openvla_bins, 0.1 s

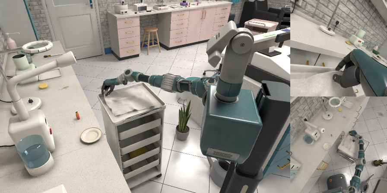R -282 -20 1356, -44 82 36, -90 -39 -21, 2, tips 15 34 124, 16 59 126, 6 44 69, -10 40 64, -21 39 58. Camera 1610, -1 -82 -57

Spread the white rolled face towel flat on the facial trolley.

125 125 130 128 128 128 29 128 124 128 128 132 128 128 128 128 128 128 128 128 128 128
